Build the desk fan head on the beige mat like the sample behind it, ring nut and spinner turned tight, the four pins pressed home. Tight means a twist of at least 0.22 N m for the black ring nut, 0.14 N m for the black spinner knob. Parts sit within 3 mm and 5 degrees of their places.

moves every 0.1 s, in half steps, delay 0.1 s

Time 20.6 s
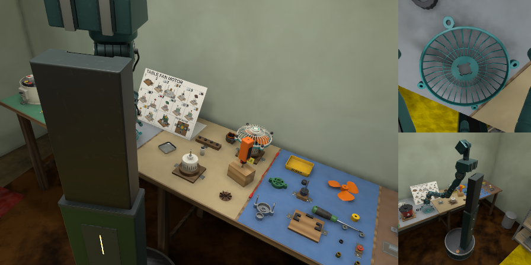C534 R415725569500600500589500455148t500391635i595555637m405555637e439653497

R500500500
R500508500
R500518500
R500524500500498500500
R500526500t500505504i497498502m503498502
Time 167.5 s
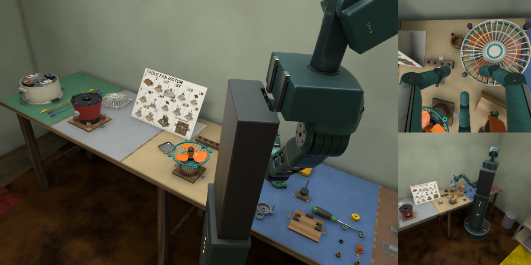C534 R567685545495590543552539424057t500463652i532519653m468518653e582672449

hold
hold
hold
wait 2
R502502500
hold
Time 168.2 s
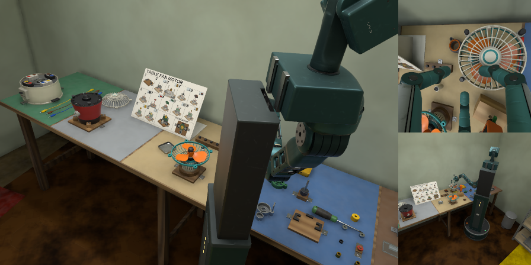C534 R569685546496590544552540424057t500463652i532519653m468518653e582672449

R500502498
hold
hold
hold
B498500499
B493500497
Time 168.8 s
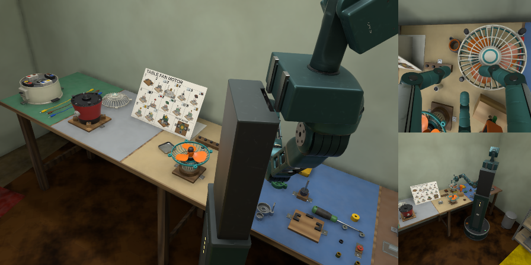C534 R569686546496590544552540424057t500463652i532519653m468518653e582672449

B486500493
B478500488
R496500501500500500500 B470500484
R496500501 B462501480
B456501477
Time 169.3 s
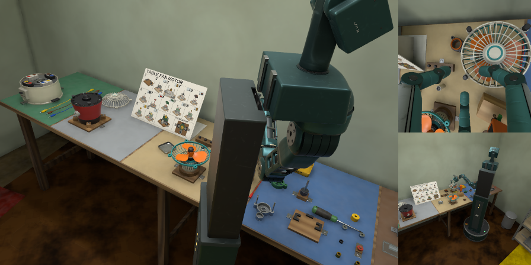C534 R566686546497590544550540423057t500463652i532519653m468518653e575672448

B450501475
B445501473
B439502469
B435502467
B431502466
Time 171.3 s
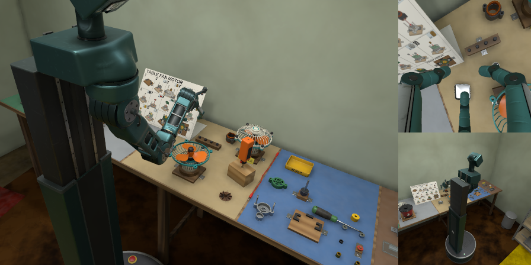C534 R503686558517590541511540409057t500463652i532519653m468518653e470672466

B479501491
B487501495
B494500498
B496500498
B491501498
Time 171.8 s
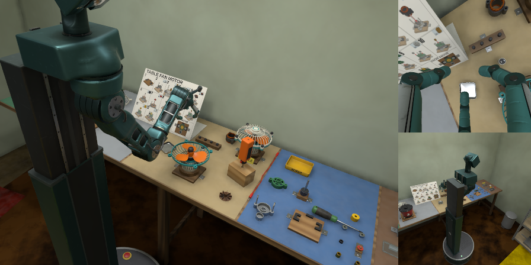C534 R499686561518590541508540409057t500463652i532519653m468518653e462672469

B484501498
B476500501
B469500503
B462500502
B457500501
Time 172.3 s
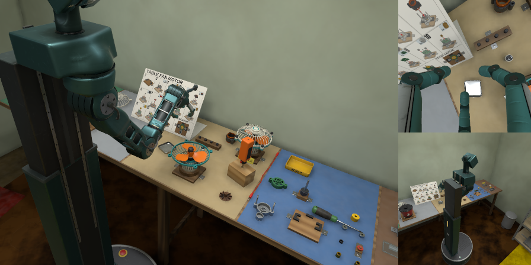C534 R492686564518590541507540409057t500463652i532519653m468518653e454672474

B451500501
B446500501
B441500501
B437500501
B433500501
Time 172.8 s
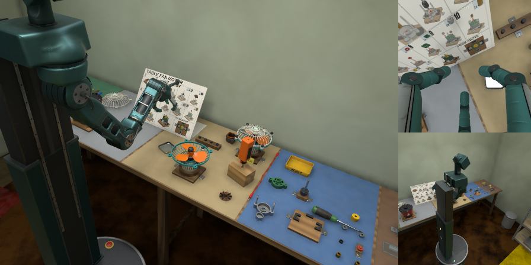C534 R469686577518590541507540409057t500463652i532519653m468518653e432672486

B430500501
B427500501
B426500500
B425500500
B424500500
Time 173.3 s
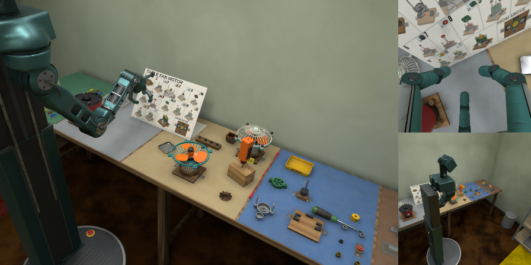C534 R437686595518590541507540409057t500463652i532519653m468518653e400672504

B424500500
B425500500
B427500500
B429500500
B432500499
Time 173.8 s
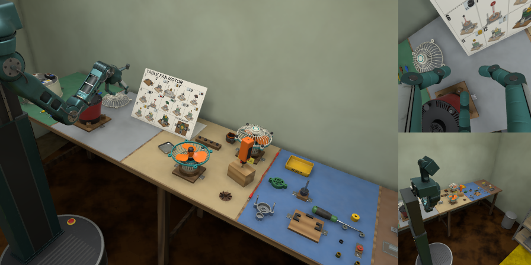C534 R403686614518590540507540409057t500463652i532519653m468518653e365672523

B436500499
B440500500
R501500498 B444500500
B449500500
B455500499
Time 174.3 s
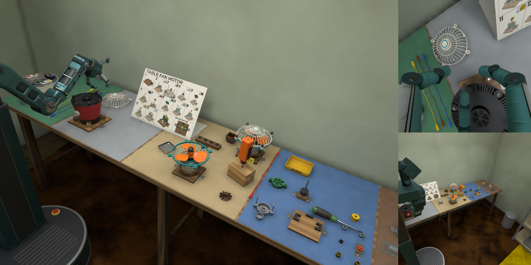C534 R374686630519590540507540409057t500463652i532519653m468518653e337672540

B460500500
B467500500
B474500500
B481500499
B487500499
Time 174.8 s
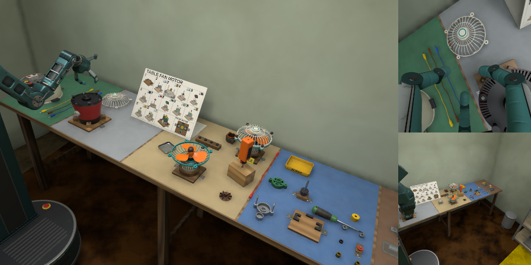C534 R357686640519590540507540409057t500463652i532519653m468518653e320672549

hold
B502500504
B510500514
B517500526
R502500500 B523501537
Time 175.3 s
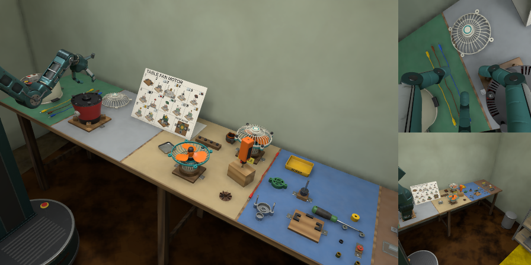C534 R353686642518590541509540409057t500463652i532519653m468518653e317672551

B529501547
B536502557
R500500500 B541502565
B544503572
B547503577
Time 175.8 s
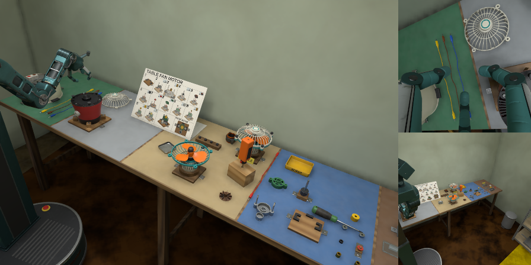C534 R343686648510590543525540412057t500463652i532519653m468518653e325672551

B549503580
R499502502 B549503581
B549504582
B548504580
B545503574
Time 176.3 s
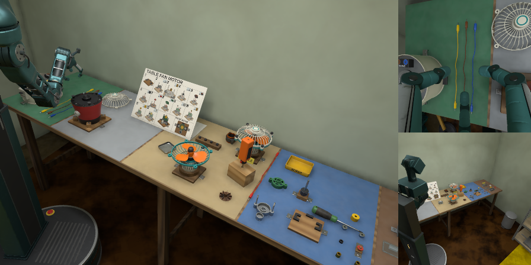C534 R327686652497590544549540423057t500463652i532519653m468518653e337672555

B541503566
B537502560
B532502552
R500500500 B526501542
B520501532
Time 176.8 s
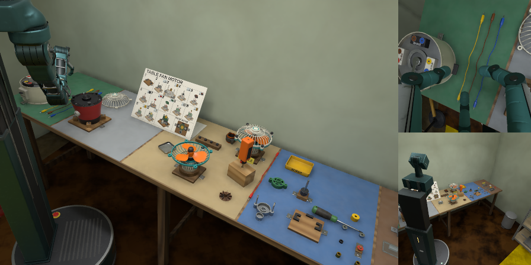C534 R313686653487590542566540437057t500463652i532519653m468518653e346672560

B512501520
R500498498
R500498498
hold
hold
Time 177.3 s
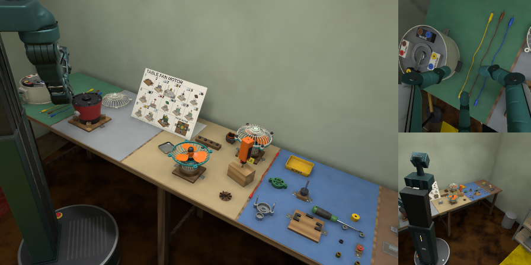C534 R310686652484590541570540441057t500463652i532519653m468518653e348672562

R502500501
hold
hold
hold
R513502503498502500500
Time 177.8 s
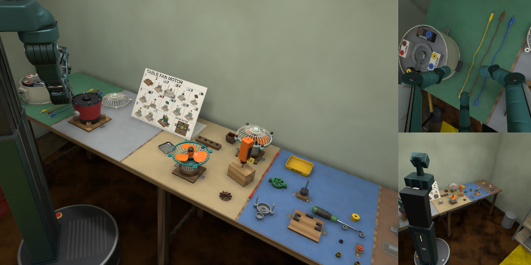C534 R310686652484590541570540441057t500463652i532519653m468518653e348672562

R528504508498504499500
R550508513496508499500
R565510516498510499500
R583514520500512498500
R594516523501514498500
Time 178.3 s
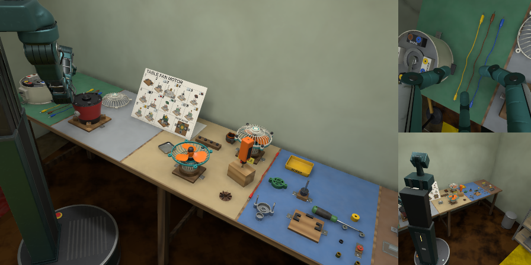C534 R319687655487591540567538437057t500463652i532519653m468518653e352672563

R600516526503516497500
R602516525503516497500
R602516525503516497500
R603516527501516498500
R603516527495516497500
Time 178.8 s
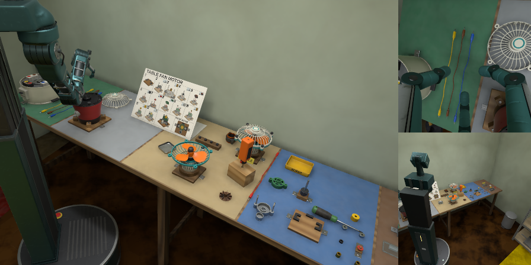C534 R345691661494590543559538429057t500463652i532519653m468518653e361673563

R601516528487516497500
R601516528481514498500
R597514529475514500500
R582512524473512500500
R564508518475510500500
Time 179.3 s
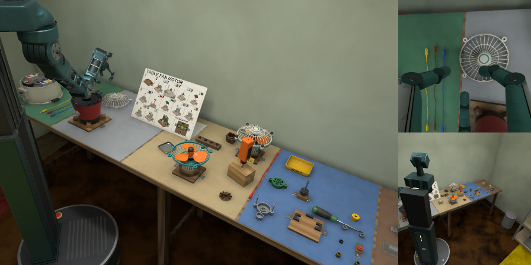C534 R371696668500595532549528418057t500463652i532519653m468518653e371665573

R544506512481506498500
R528502508487504499500
R513502503
hold
hold
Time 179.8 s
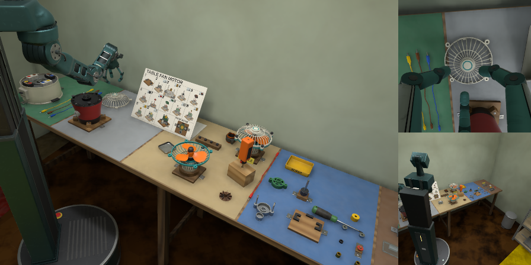C534 R382698671502599517545514412057t500463652i532519653m468518653e376654582

hold
R500504500
R500516500e500516500
R500532500e500532500
R500548500e500544500
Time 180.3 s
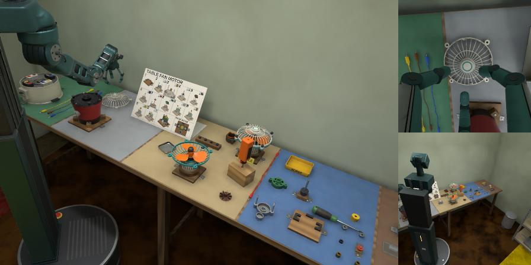C534 R382700671502598517545515412057t500463652i532519653m468518653e376655582

R500552500e500544500
R500548500e500542500
R500540500e500540500
R500536500e500540502
R500534500e500540502
